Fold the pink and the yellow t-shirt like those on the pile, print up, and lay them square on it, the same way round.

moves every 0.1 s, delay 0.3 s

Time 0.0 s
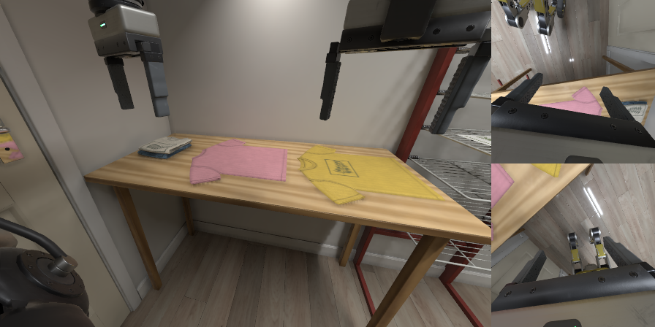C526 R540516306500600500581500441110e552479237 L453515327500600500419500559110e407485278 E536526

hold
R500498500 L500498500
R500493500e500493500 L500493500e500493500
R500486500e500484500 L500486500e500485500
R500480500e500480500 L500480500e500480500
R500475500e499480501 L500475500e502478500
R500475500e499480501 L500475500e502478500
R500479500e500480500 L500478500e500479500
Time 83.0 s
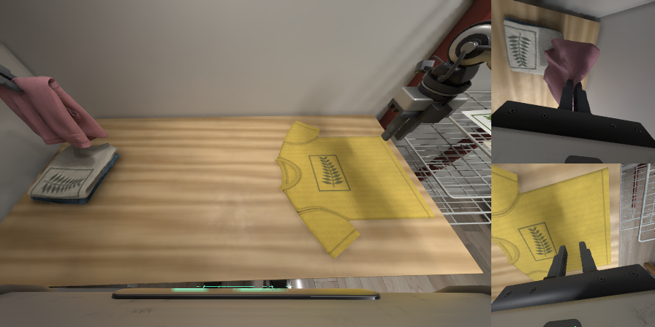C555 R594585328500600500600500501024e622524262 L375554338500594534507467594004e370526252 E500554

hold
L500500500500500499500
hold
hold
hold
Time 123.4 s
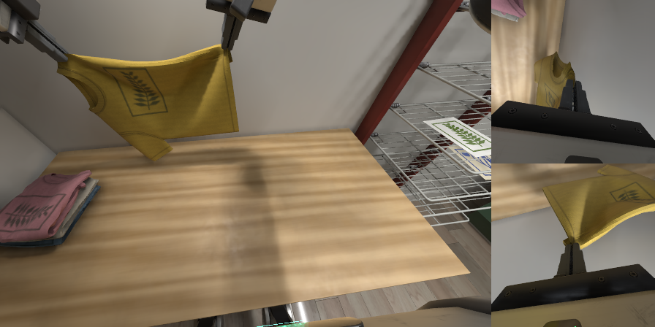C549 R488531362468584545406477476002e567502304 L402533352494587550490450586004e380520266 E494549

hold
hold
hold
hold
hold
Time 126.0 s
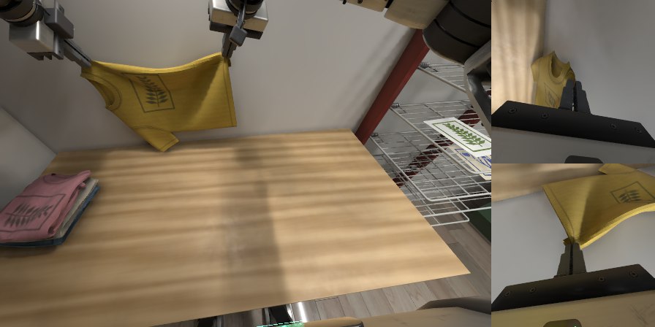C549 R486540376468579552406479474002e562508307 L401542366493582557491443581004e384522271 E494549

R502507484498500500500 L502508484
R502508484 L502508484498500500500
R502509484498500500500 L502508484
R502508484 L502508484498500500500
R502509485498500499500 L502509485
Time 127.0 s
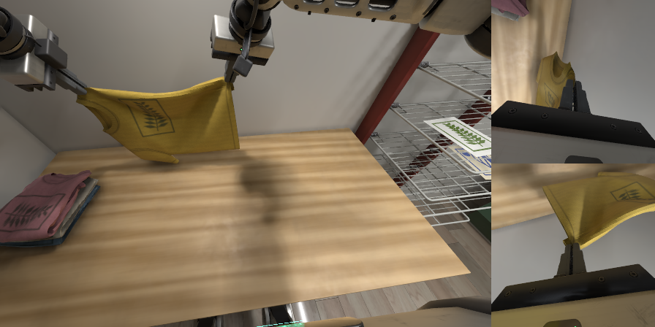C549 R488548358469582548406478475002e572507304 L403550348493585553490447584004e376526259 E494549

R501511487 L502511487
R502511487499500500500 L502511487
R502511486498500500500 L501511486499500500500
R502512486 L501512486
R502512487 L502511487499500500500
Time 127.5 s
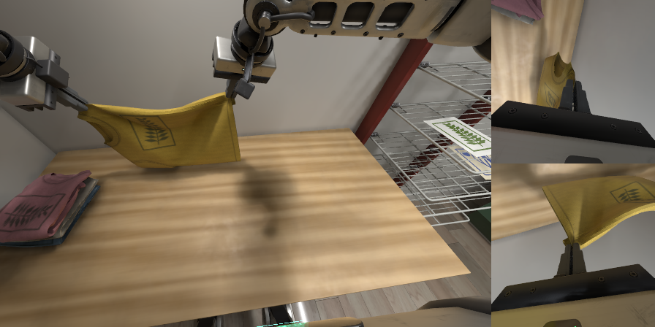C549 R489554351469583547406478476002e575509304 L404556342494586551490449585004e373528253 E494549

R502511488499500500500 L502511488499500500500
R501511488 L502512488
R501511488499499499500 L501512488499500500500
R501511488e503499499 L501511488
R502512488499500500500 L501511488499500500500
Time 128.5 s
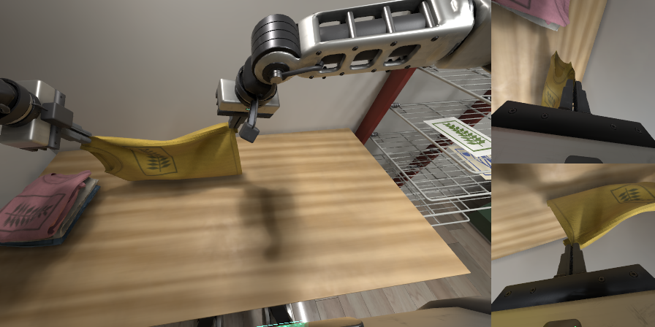C549 R491567338469584544406477476002e579512304 L405569328494587548490451587004e369531241 E494549

R501506493499500500500 L501507493499500500500
hold
R500500500
hold
hold
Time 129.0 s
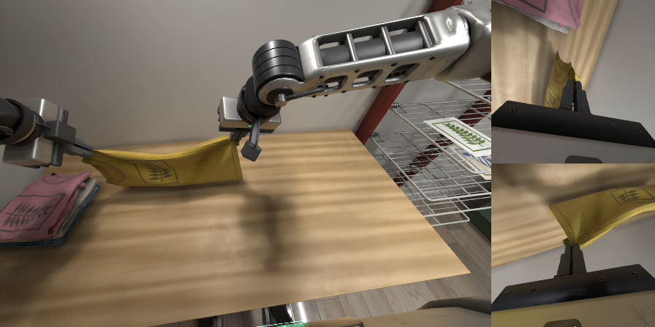C549 R492572332469585542405477477002e580514304 L406574322495588547489453588004e368532237 E494549

hold
hold
hold
hold
hold
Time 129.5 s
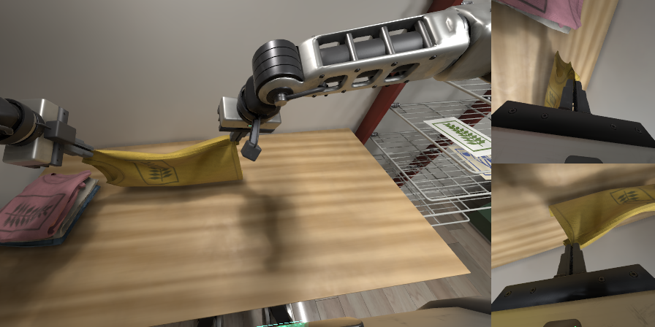C549 R491572332469585542406477477002e580514304 L406574322495588546490453588004e368532237 E494549

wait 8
R500501499 L500501499
R501506495 L500505495
R501511490499500500500 L501510490499500500500
R502513488 L501513488
R502514488498500499500 L502514488498500500500
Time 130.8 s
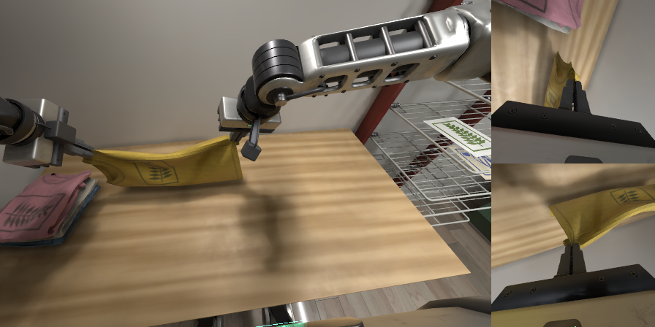C549 R491572332469585542406477477002e580514304 L406574322495588547490453588004e368532237 E494549

R502514487 L502513488
R501514487498500500500 L501513488499500500500
R501513488e499504501 L501513488498500499500
R502513488499500500500 L501513488
R502514487 L502513488499500500500
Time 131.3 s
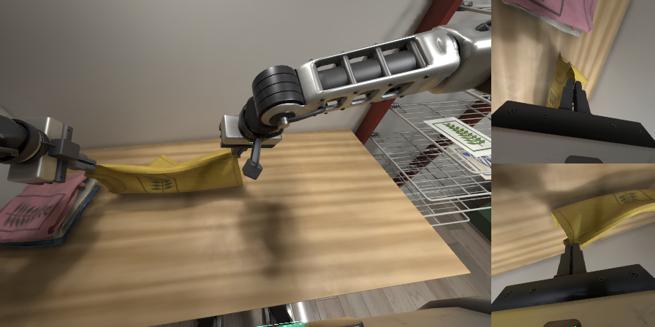C549 R492578326469586540405477477002e580517304 L407580316495589545490455589004e368532233 E494549

R501514488498500500500 L502513488499500500500
R501512489 L501512489498500500500
R501511489498500499500 L501511490
R502511490 L501511491499500500500
R502511490499500500500 L501511491499500500500
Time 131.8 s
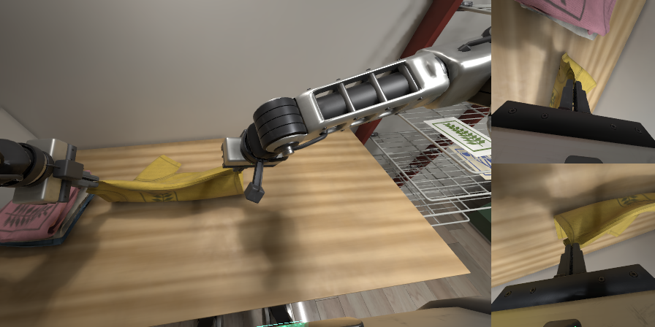C549 R493587319469587538405476478002e579521305 L407588309495590543489457590004e368532228 E494549

R501512490499500500500 L502511490498500500500
R501512490498500500500 L502510490
R501511490e498504501 L501510490498500499500
R502511490499500500500 L501511490
R501511490499500500500 L501511490499500500500
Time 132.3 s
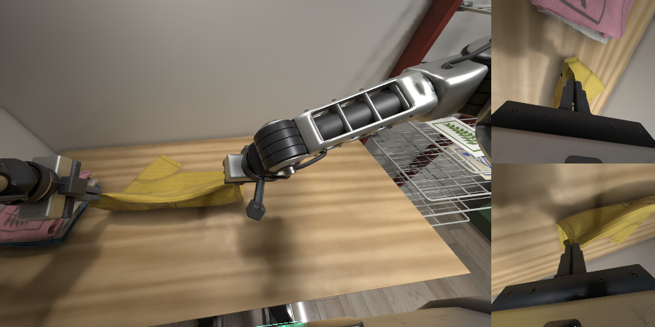C549 R494593313470588536405476479002e579525306 L408594304495592540489460591004e368532225 E494549

R501511489498500500500 L501511491499500500500
R501511490499500499500 L501510491498500500500
R501510491499500498500 L501510491
R501510490499500498500 L501510491499500500500
R502510490499501498500 L502510491
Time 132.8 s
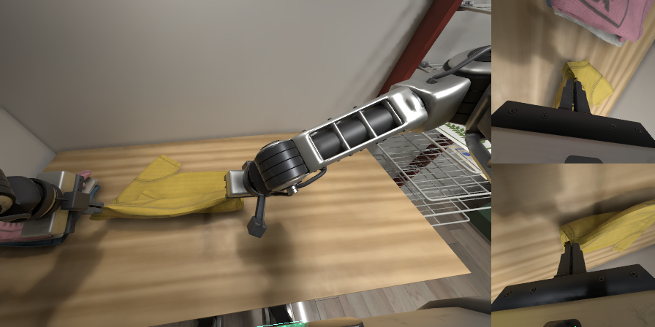C549 R494599307470589533405476479002e578529307 L409600299496593538489462592004e368532223 E494549

R502511490 L501509491499500500500
R501511490499500499500 L501509491498500500500
R501510490499501498500 L501510491
R501510490499501498500e491505502 L501510491499500499500
R501510490498500498500e492505501 L501509491498500499500
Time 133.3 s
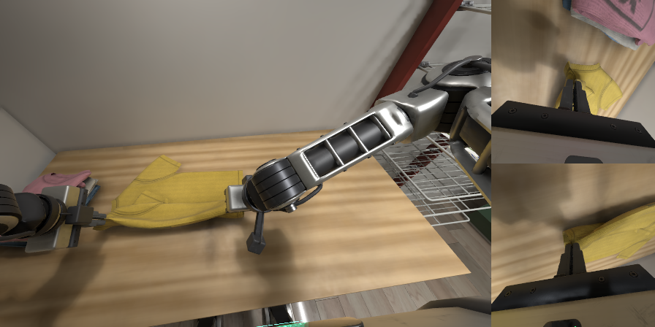C549 R495604303473591532404478481002e575533307 L409605294496593536489464593004e368532221 E494549

R502509490498500498500e493504501 L501508491498500500500
R502509490498501497500e491507501 L502508491498500500500
R501508491498501497500e492507501 L501507491498500500500
R500505495e496503501 L500504495498500500500
hold
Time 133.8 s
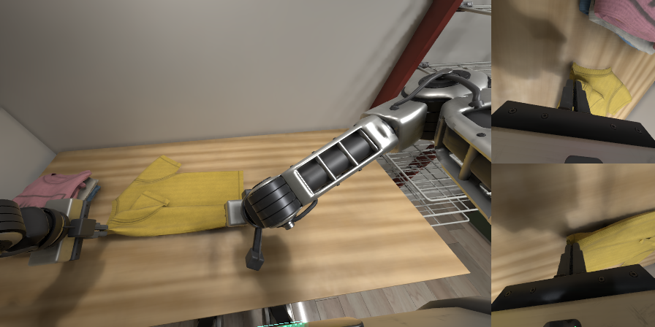C549 R495610297476592530403481482002e571537308 L410610289496594533489467594004e368532221 E494549

hold
hold
hold
R501501496 L501501499
R501502492499500500500 L501502497498500500500
R500502491 L501502496497500499500
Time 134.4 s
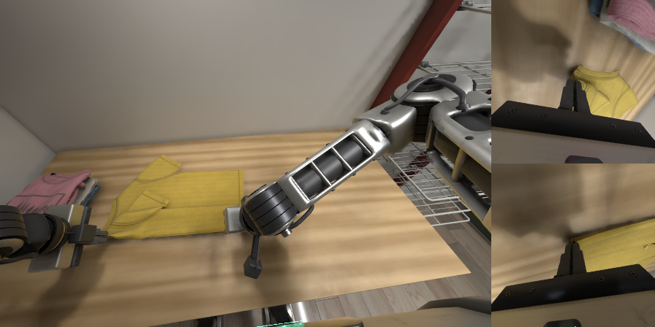C549 R496613294479594528403484483002e569538309 L410613286496595530489469595004e368531220 E494549

R500502491499500500500 L500502497
R501502491499500500500 L500502497498500500500
R501502491498500500500 L500502496497500500500
R500502491 L500501497497500500500
R500502492 L500501497498500500500
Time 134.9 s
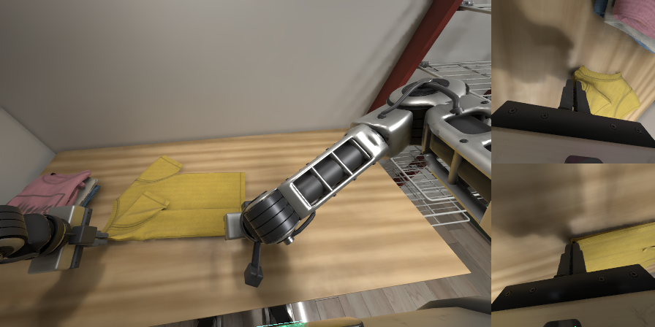C549 R496613290479594527403483483002e568540309 L410613285497596528489472595004e368532220 E494549

R500501495 L500501498
hold
R500500500
hold
R500500500500500500520 L500500500500500500518
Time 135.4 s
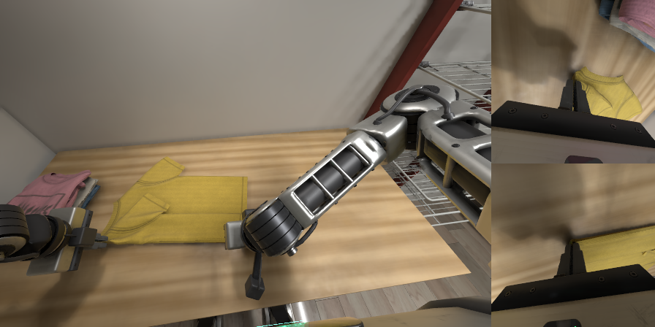C549 R496614286479594525403483484002e567542308 L410614283497597524489475596004e368532221 E494549

hold
R501499500499500499500 L500499500499500500500
R503498500498501497500 L500498498496500499500
R505498500496501496500 L500497495492500499500
R510495499493501493500e502488501 L500494491488500499500
R514492499490501491500e503482501 L501492489486500498500
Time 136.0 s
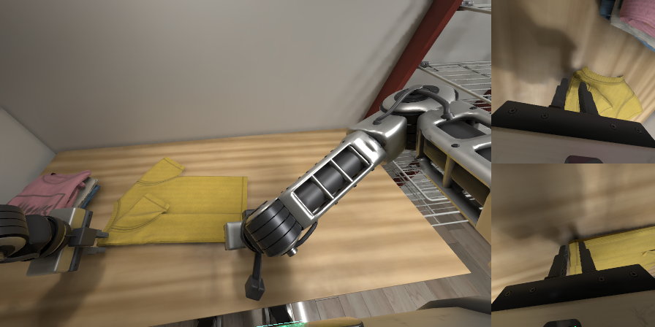C549 R496614286480595525403483484022e567542309 L410614283497597524489476596022e368532221 E494549

R508490502491498493500e504482501 L501490494490500498500
R502489506494494495500e501487500 L501490501
R499489508496492496500 L501489505498500500500
R499489508496491496500 L501490505498500500500
R499489508496491497500 L501490506498500500500
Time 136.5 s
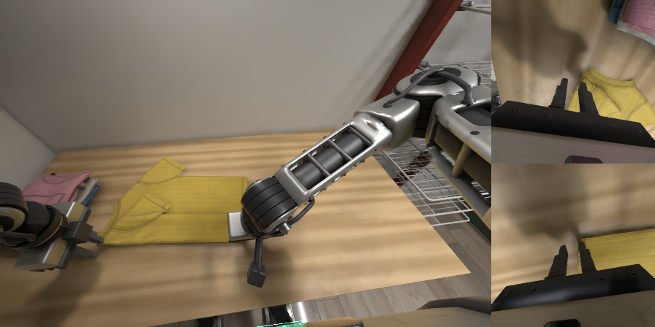C549 R501611286491599512401493485022e568535309 L411611279500600505488495599022e368533224 E494549

R499489508496492497500 L501490506
R499489509496492497500 L501489506499500500500
R499490508497492497500 L501490505498500500500
R500494504498495498500
L500498501
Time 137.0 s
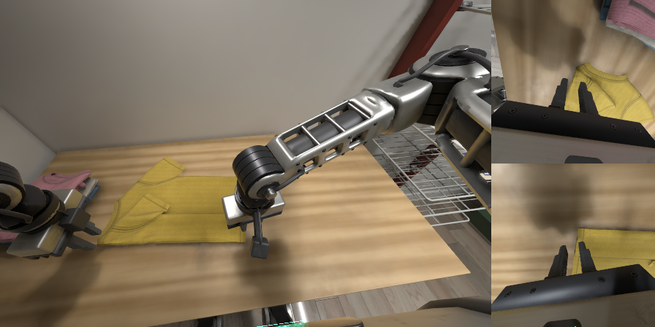C549 R501605291497600503405498470022e568530309 L411605282500600502488498599022e368533226 E494549

hold
hold
hold
hold
hold
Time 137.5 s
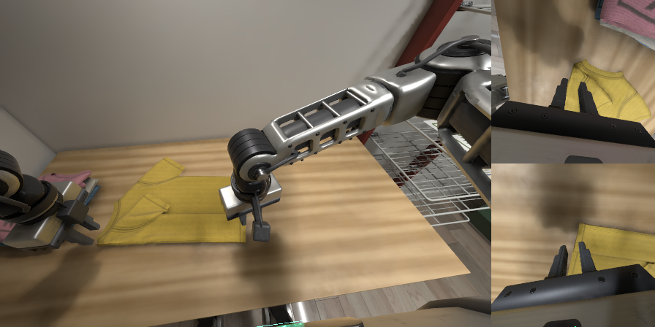C549 R500602293500600500407500463022e568528309 L412602284500600500488500599022e368533228 E494549

R500501500
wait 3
R497500501500502500540 L503501503500507500540
R494501502500503500540 L506501506500515500540
R492501502500503500540 L507501507500517500540
R492500502500504500539 L508501507500517500540e500500513
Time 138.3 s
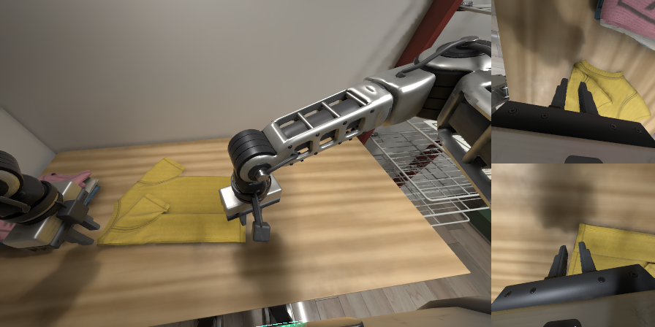C549 R500602293500600500407500463022e568528309 L412602284500600500490500599022e368533228 E494549

R493500502500504500500 L508501506500517500536
R493501502500504500500 L508500507500517500500
R492501502500504500500 L507501506500517500500
R492501502500503500500 L507501506500517500500
R493501502500503500500 L507500506500517500500
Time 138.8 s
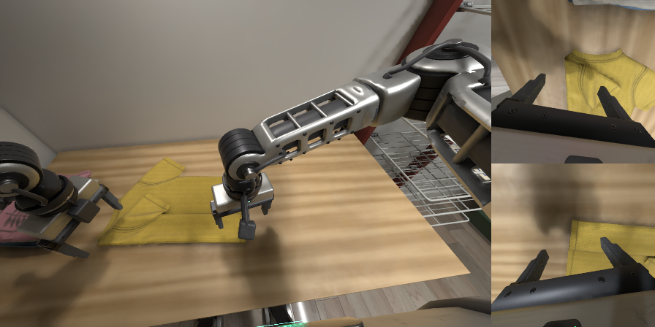C549 R496603294500600500405500470100e564529310 L416603287500600500522500598100e368535234 E494549

R493501502500504500500 L507500507500517500500
R493501502500504500500 L508501507500517500500
R493501502500504500500 L508501507500517500500
R493500501500503500500 L508501507500517500500
R493500502500503500500 L507501506501516500500
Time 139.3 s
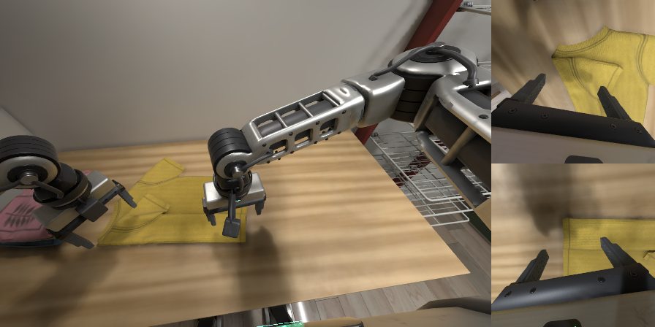C549 R492603295500600500403500477100e560530310 L420603291500600500552500585100e369536240 E494549

R493501502500504500500 L507500506501516499500
R492501502500504500500 L507501506500517499500
R492503503501504500500 L507503506500517500500
R493506503501504500500 L507506504500517500500
R493507503500503500500 L507507503500517500500e504501510
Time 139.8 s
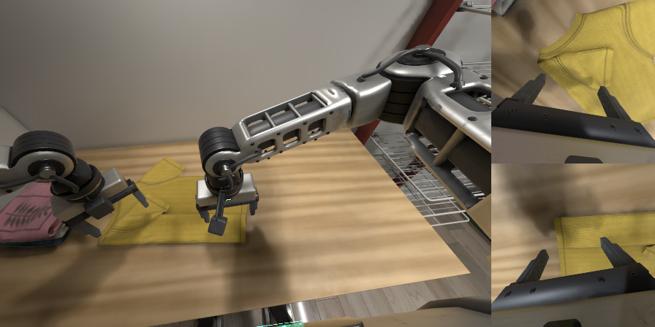C549 R488604296500600500401500484100e557531311 L424604295500600500577500564100e371538246 E494549

R493507503500503500500 L506507504500517500500e504501510
R493507503500504500500 L506506505500517500500e503501509
R493506503500504500500 L506506504500517500500
R493506504500504500500 L506506504500517500500
R493507503500503500500 L506507503500517500500
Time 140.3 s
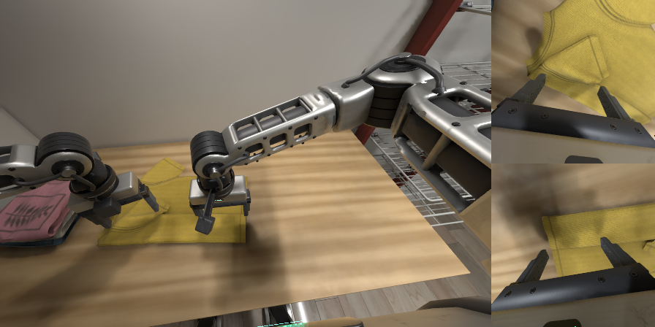C549 R484607298500600500400500491100e553533311 L428607297500600500593500536100e373539251 E494549

R492507503500503501500 L507507503501517500500
R493508503500503501500 L506508503501516500500
R496514502500502500500 L503514502500510500500
R499519501 L501519501
R500515500 L500516500
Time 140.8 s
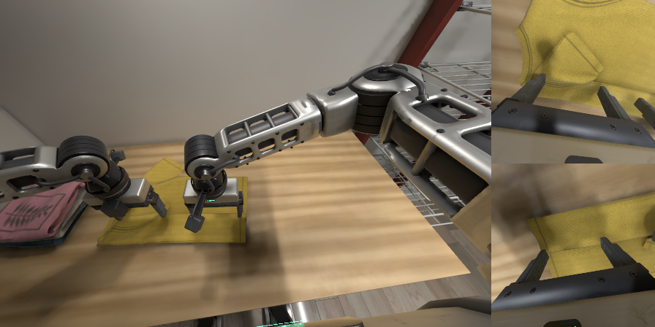C549 R480611300500600500400500498100e549535310 L431610299500600500600500503100e375541256 E494549

R500509500 L500509500
L500504500
hold
R500501500
hold
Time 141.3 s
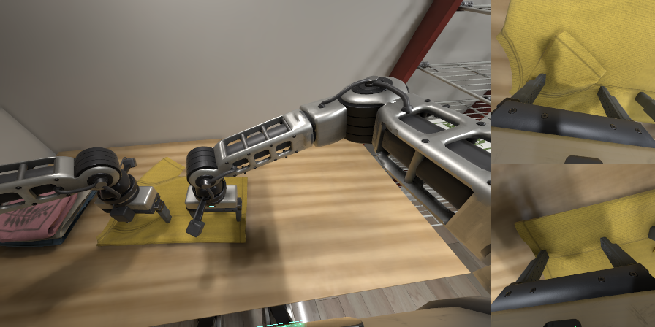C549 R479618300500600500400500499100e547540310 L432617299500600500600500498100e376544257 E494549

hold
R500501497 L500500498
R500501494e497498500 L500500496
R500501493e497498500 L500501494
R501501493e498499500 L500501494
R501501493 L500501494
R500501492 L500501494
R500501492 L500500494
